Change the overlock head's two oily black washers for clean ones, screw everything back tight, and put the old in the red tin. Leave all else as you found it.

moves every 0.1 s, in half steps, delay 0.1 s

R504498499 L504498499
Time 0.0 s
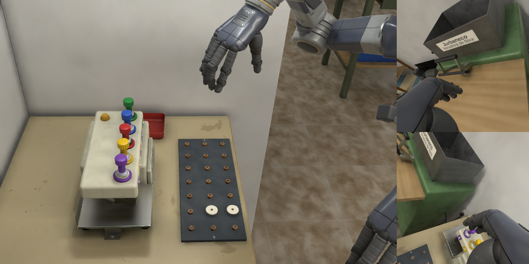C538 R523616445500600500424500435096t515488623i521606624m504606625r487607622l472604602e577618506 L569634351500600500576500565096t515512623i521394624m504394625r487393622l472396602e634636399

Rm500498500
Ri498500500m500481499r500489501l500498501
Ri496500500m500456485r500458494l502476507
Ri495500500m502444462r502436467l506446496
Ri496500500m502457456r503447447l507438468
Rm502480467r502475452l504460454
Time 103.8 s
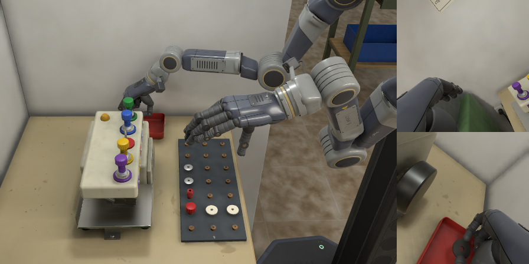C538 R457711538501600500400501503014t517526607i518567608m507545562r490542556l478542551e561661530 L512631411453588493587547513096t515512623i521394624m504394625r487393622l472396602e589661447

R504502500502494502500
R506508500502486502500
R508516497500484500500
R508526497500492500500
R508530497
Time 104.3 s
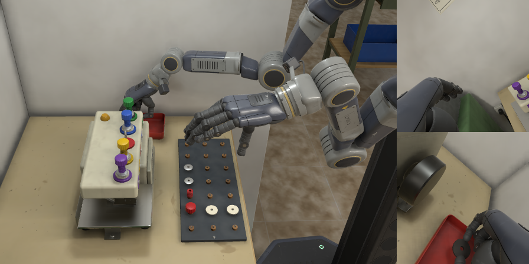C538 R458715538500600500400500494014t517526607i518567608m507545562r490542556l478542551e561661531 L512631411453588493587547513096t515512623i521394624m504394625r487393622l472396602e589661447

R506532498
R502530500
R502524500
R502518500
R502512500
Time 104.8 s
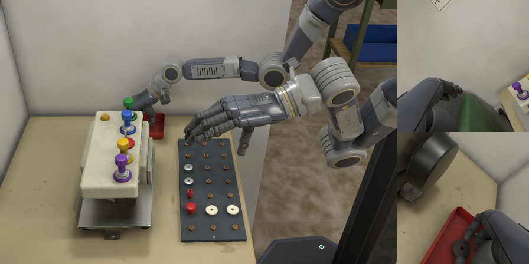C538 R459723538500600501400500494014t517526607i518567608m507545562r490542556l478542551e561661531 L512631411453588493587547513096t515512623i521394624m504394625r487393622l472396602e589661447

R502506498t500502499i500497499r500501500
Rt499500500i500499500r500500499
Rt500498500i500502500r500499500
Rt500497500i500503500r500499500
Rt500495500i500505500m500500501r500500501
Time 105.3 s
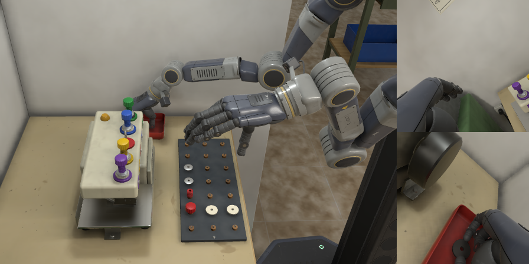C538 R459724537500600501400500494015t517526607i517567608m507545562r490541556l478542551e561661531 L512631411453588493587547513096t515512623i521394624m504394625r487393622l472396602e589661447

Rt499495500i499506500m500499505r500499504l500500503
R502498500m500498507l501498505
Rm500499508r500499507l501497504
Rm500500506l501498504
Rm500500505r500499503l500500503
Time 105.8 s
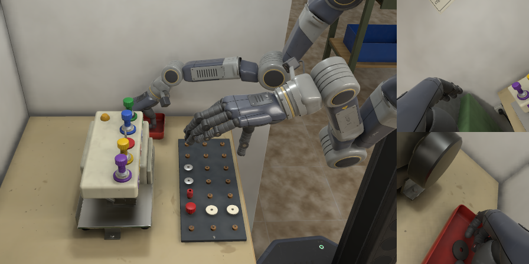C538 R459724538500600500400500494023t516520607i516574608m507543571r490540563l479539556e561661531 L512631411453588493587547513096t515512623i521394624m504394625r487393622l472396602e589661447

Rr500500502l500500503
Rr500500502
hold
R502492500
R502484500
R502472500
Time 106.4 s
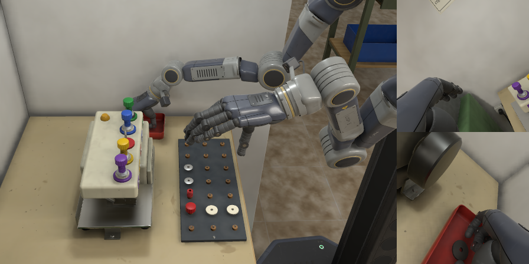C538 R459724538500600501400500494023t516520606i516574608m507543574r490540565l478539559e561661531 L512631411453588493587547513096t515512623i521394624m504394625r487393622l472396602e589661447

R502458500r500500501
R506450500t500501500i500499500
R512448499500498500500
R528450500500496500500
R550456500498494500500
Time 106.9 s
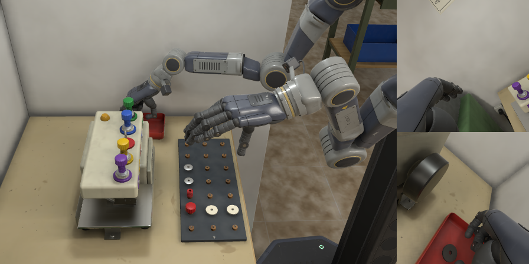C538 R460713538500600501400500494022t516520606i516573608m507543574r490540566l479539559e563662530 L512631411453588493587547513096t515512623i521394624m504394625r487393622l472396602e589661447

R572468503498494498500
R591480506498494498500
R600488501496492498500
R602494493496490498500
R594500475498488498500
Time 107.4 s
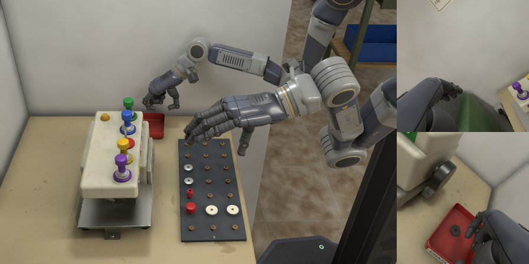C538 R483705538500600498401500487022t516521606i517573608m507543574r490540566l479539559e585668526 L512631411453588493587547513096t515512623i521394624m504394625r487393622l472396602e589661447

R585502456498490498500
R572504435496490498500
R558504418496488498500
R544506409496488498500
R531506404496488498500
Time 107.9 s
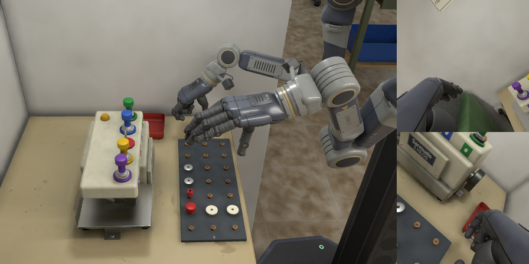C538 R502705524501600496402500478022t516521606i517573608m507543574r490540566l479539559e601669522 L512631411453588493587547513096t515512623i521394624m504394625r487393622l472396602e589661447

R525506402496488498500
R519506400496488498500
R517508399496490498500
R517506399496490498500
R517506399496488498500
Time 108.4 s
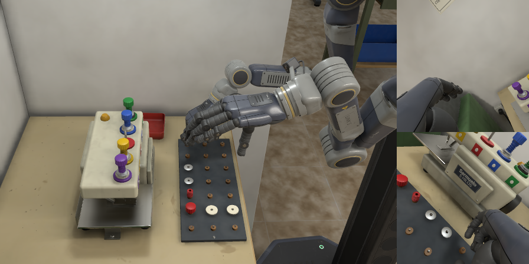C538 R509708494504600492406501466022t516521606i517573608m507543574r490540566l479539559e606668524 L512631411453588493587547513096t515512623i521394624m504394625r487393622l472396602e589661447

R515506399496490500500
R515506401496490500500
R517506401496490498500
R515508403496492500500
R516512411496494500500
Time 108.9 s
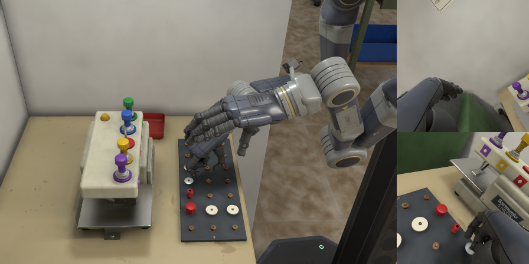C538 R513710468506599490409501458022t516521606i517573608m507543574r490540566l479539559e599669526 L512631411453588493587547513096t515512623i521394624m504394625r487393622l472396602e589661447

R513516425496494500500
R510522443498494500500
R507524463
R505524484
R502516496
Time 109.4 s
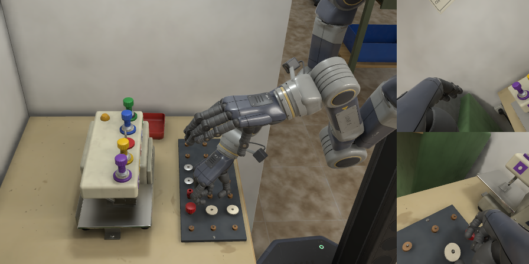C538 R516716449506599488412500453022t516521606i517573608m507543574r490540566l479539559e589669525 L512631411453588493587547513096t515512623i521394624m504394625r487393622l472396602e589661447

hold
hold
hold
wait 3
R500500500
hold
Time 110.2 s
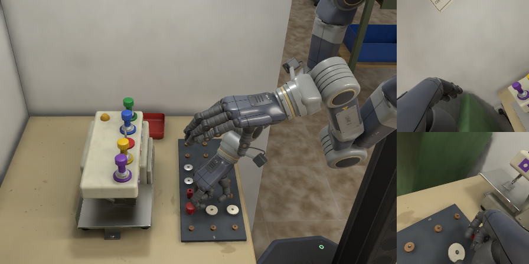C538 R515717449506599488412500453022t516521606i517573608m507543574r490540566l479539559e589669525 L512631411453588493587547513096t515512623i521394624m504394625r487393622l472396602e589661447

hold
hold
R504506502
R504512502498498498500
R502516502
R500516502500500500500
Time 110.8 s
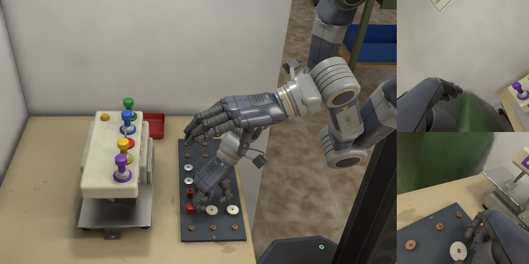C538 R516719449507599487412500452022t516521606i517573608m507543574r490540566l479539559e589669525 L512631411453588493587547513096t515512623i521394624m504394625r487393622l472396602e589661447

R502514500
R502508500
R502504500
hold
hold
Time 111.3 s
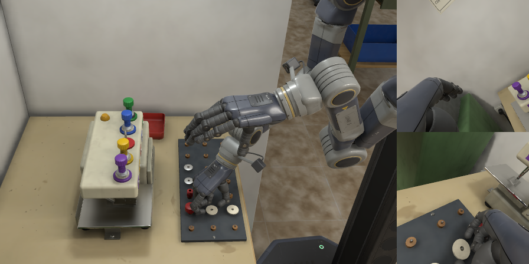C538 R516722449507599488412500453022t516521606i517573608m507543574r490540566l479539559e589669525 L512631411453588493587547513096t515512623i521394624m504394625r487393622l472396602e589661447

Rt501504500i501495500
Rt501505500
Ri501495500
Ri500495500
Ri500495500
Rt500502500i500495500
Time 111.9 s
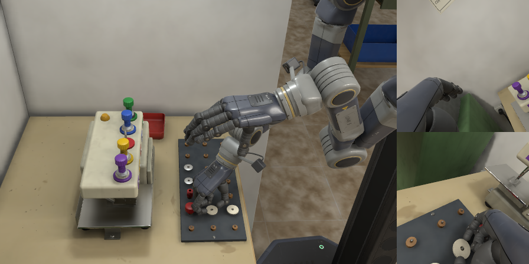C538 R516722449507599488412500453014t517526607i517566608m507543574r490540566l479539559e589669525 L512631411453588493587547513096t515512623i521394624m504394625r487393622l472396602e589661447

Rt500500499i500499499r500500499
Rt500503498i501497498m500500498r500500498l500500498
Ri501496497m500500497r500500497l501500497
Rt500505498i501494498m500500497r500500497
Rm500500497r500500497l501501498
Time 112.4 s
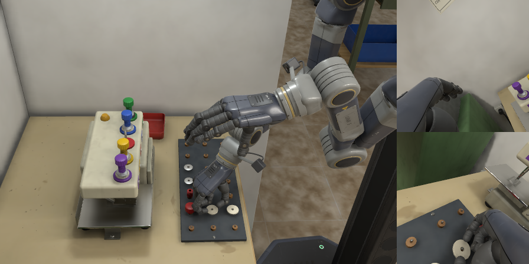C538 R516722449507599488412500453013t517526606i518566608m507543572r490540564l479539558e589669525 L512631411453588493587547513096t515512623i521394624m504394625r487393622l472396602e589661447

Rm500500497r500500497l501500498
Rm500500497r500500497l500500498
hold
R502490500m500500497r500500497l500500498
R502480500
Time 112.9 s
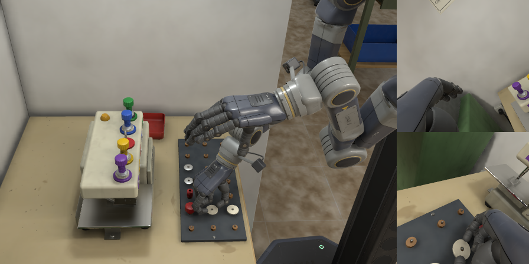C538 R516722449507599488412500453013t517526607i517566608m507543568r490540560l479540554e589669525 L512631411453588493587547513096t515512623i521394624m504394625r487393622l472396602e589661447

R500470500
R500462502m500500497r500501498l500501498
R496452502
R492440503
R486424505500498500500m500501499r500502499l500501499
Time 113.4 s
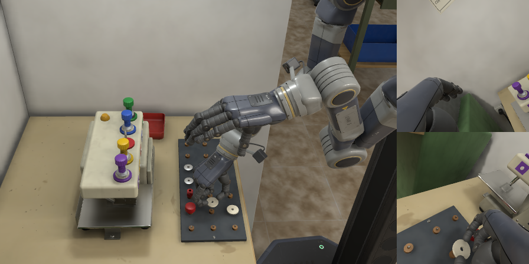C538 R515713449507599488412500453013t517526607i517566609m507543564r490540557l479541552e589669525 L512631411453588493587547513096t515512623i521394624m504394625r487393622l472396602e589661447

R480410505
R474402508500498500500e448492496
R471400510500496500500m500501500r499502499
R467400510
R465400511500498500500
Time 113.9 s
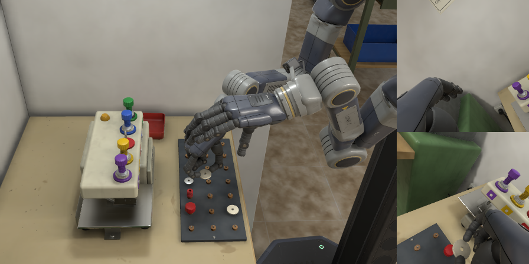C538 R508686451507599488413500451014t517526607i517566609m507545563r490543556l478542551e574666523 L512631411453588493587547513096t515512623i521394624m504394625r487393622l472396602e589661447

R455406513500496500500
R441416518
R425432521500498500500
R416448524500496500500
R406468529
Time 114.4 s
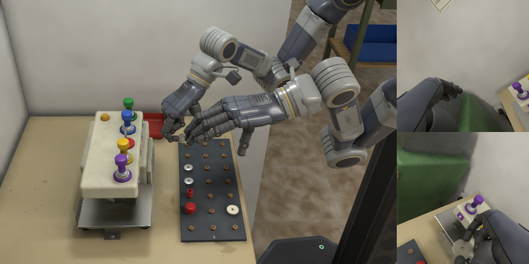C538 R491663456507599488414500448014t517526607i517566609m507545563r490543556l478542551e553656520 L512631411453588493587547513096t515512623i521394624m504394625r487393622l472396602e589661447

R402486531500498500500
R408500529500498502500
R416510526500498502500
R433520521
R451528516
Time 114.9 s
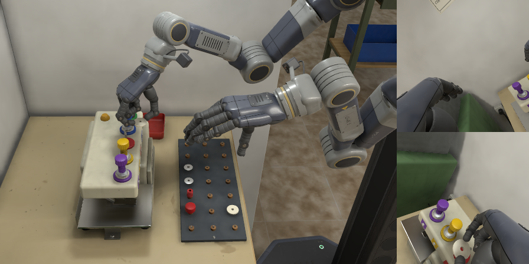C538 R467661463508599488416501446014t517526607i517566609m507545563r490543556l478542551e542648520 L512631411453588493587547513096t515512623i521394624m504394625r487393622l472396602e589661447

R472528508500500502500
R490522505
R500512502
R502504500
hold
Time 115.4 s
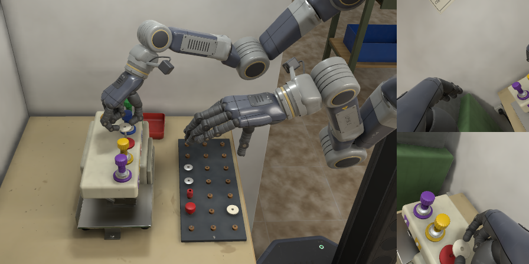C538 R459668465508599488416500446014t517526607i517566609m507545563r490543556l478542551e540646520 L512631411453588493587547513096t515512623i521394624m504394625r487393622l472396602e589661447

hold
hold
hold
R504498500
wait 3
R504502500
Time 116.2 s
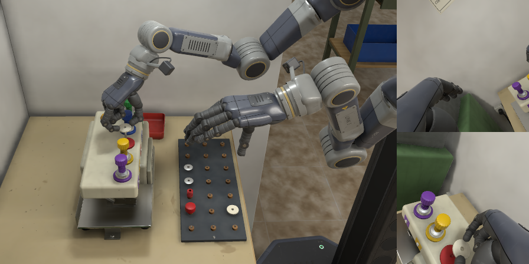C538 R460668465507599488416500446014t517526607i517566609m507545563r490543556l478542551e540646520 L512631411453588493587547513096t515512623i521394624m504394625r487393622l472396602e589661447

R504506500500498500500
R502508500
R502510500
R502514500
R502520500
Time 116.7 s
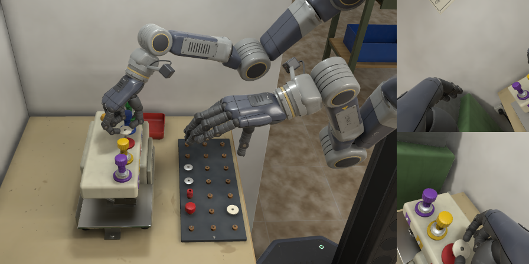C538 R460671465508599489416500445014t517526607i517566609m507545563r490543556l478542551e541647520 L512631411453588493587547513096t515512623i521394624m504394625r487393622l472396602e589661447

R504522500
R504522500t499503499i501493497
R502522500
R502522500
R502514500
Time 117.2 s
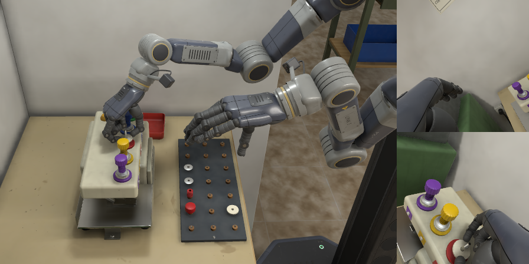C538 R460678465508599488416500445014t517526607i517566608m507545563r490543556l478542551e543649520 L512631411453588493587547513096t515512623i521394624m504394625r487393622l472396602e589661447

R502506500t500503499i501495498
R502502500t500501499i500498499
Rt500499500i500501500
Rt500498500i500503500
Rt500496500i500504500
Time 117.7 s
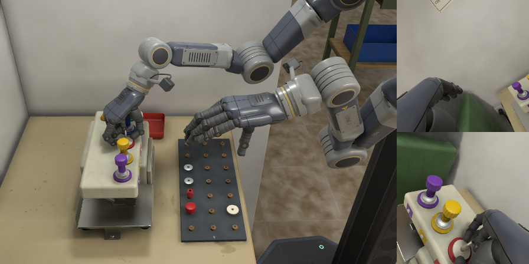C538 R460679465508599488416500445015t517526607i517566608m507545563r490543556l478542551e543649520 L512631411453588493587547513096t515512623i521394624m504394625r487393622l472396602e589661447

Rt499495500i499507500m500499503r500498502l500499502
Rm500499507r500499504l500499503
Rt500498499m500498508r500498507l501498506
Ri500501499m500499507l500500504
Rm500500505r500499503l500500502
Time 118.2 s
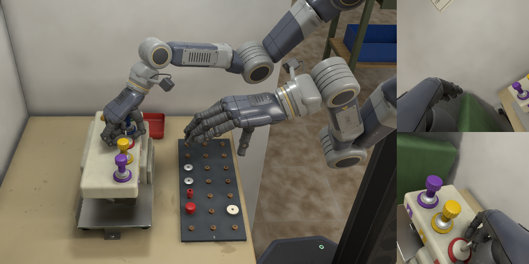C538 R460679465508599488416500445022t516520606i516573608m507543571r490541562l478540556e543649520 L512631411453588493587547513096t515512623i521394624m504394625r487393622l472396602e589661447

Rr500500502l500500502
Rr500500502
hold
Rr500500502l501500502
R504490500
R504478500
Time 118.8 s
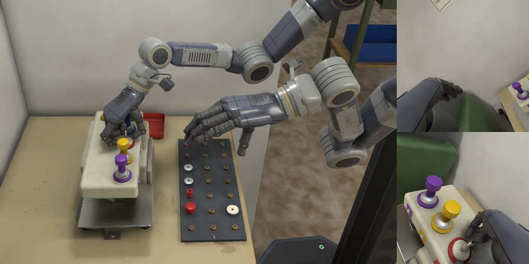C538 R460678465508599488416500445023t517520606i517573607m507543574r490541565l479540559e543649520 L512631411453588493587547513096t515512623i521394624m504394625r487393622l472396602e589661447

R502464502r500499501l500499501
R502454502
R502450500
R502448500t500504500i500496500
R510456505t500502500i500498500r500500499l501500499
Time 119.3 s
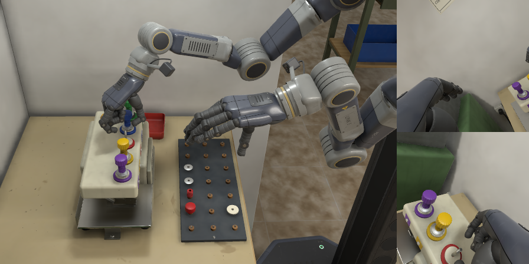C538 R460667465507599488416500445023t517520606i517573607m507543574r490540566l478539560e541647520 L512631411453588493587547513096t515512623i521394624m504394625r487393622l472396602e589661447

R521466511t500503500i500497500r500501500l501500500e499500514
R538478521
R552486532500500500500t500503499i500496499m500500498r500500498l500501498
R567492543t500499500i500499500m499500500r500499500l500501500
R580498548t500501499i500497499m500500499r500500499l500500499
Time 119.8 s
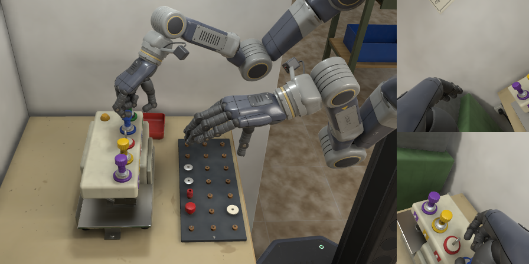C538 R471660472507599488416499445016t517525606i517568607m506543573r490540565l479539558e546651525 L512631411453588493587547513096t515512623i521394624m504394625r487393622l472396602e589661447

R586504550502500500500t500500501i500501501m500500501r500500501l500500501
R584512552m500500501
R578528549502500500500
R567548541
R554568532
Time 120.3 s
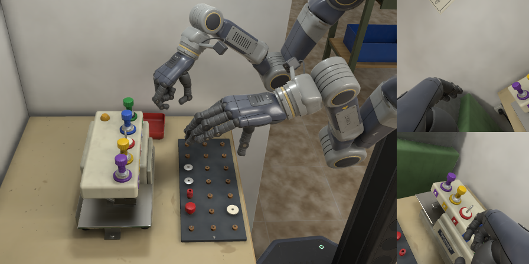C538 R493667486506599489416499446016t517525607i517569608m506543574r490540566l478539559e567664530 L512631411453588493587547513096t515512623i521394624m504394625r487393622l472396602e589661447

R542582525502500500500
R529592516
R519596509
R508598505502500500500
R504598502502500502500
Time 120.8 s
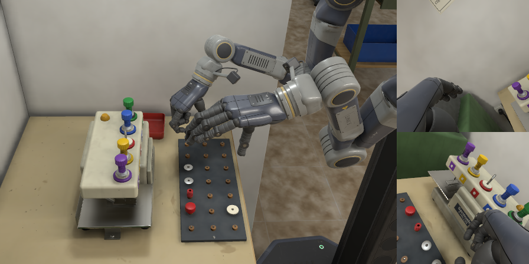C538 R500692490506599490416500446016t517525607i517569608m506543574r490540566l478539559e587669527 L512631411453588493587547513096t515512623i521394624m504394625r487393622l472396602e589661447

R502592500
R502584500
R502570500
R502554500
R504538500
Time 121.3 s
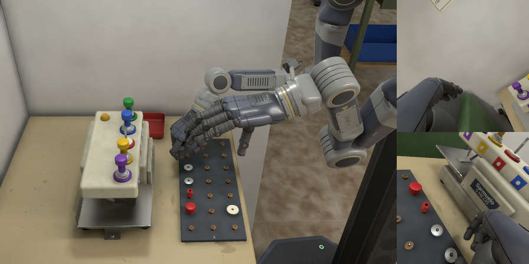C538 R500714490506599491416500446016t517525607i517569608m506543574r490540566l478539559e593669526 L512631411453588493587547513096t515512623i521394624m504394625r487393622l472396602e589661447

R502524500
R502510500
hold
hold
R500506498502500500500
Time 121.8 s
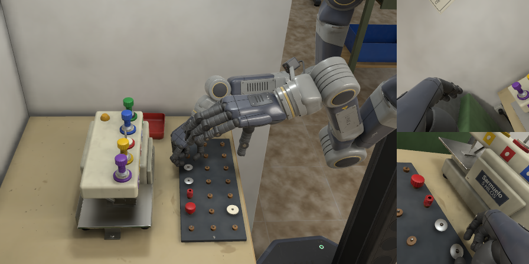C538 R500718490505599491416499446016t517525607i517569608m506543574r490540566l478539559e593669525 L512631411453588493587547513096t515512623i521394624m504394625r487393622l472396602e589661447

R500512498
R500514498
R502516500
R502514500
R502510500
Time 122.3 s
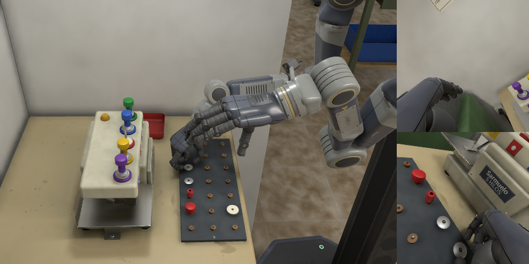C538 R500721490506599492416500446016t517525607i517569608m506543574r490540566l478539559e593669526 L512631411453588493587547513096t515512623i521394624m504394625r487393622l472396602e589661447

hold
hold
R502500500t501504500i501496500
Rt501505500i501495500
Ri501495500
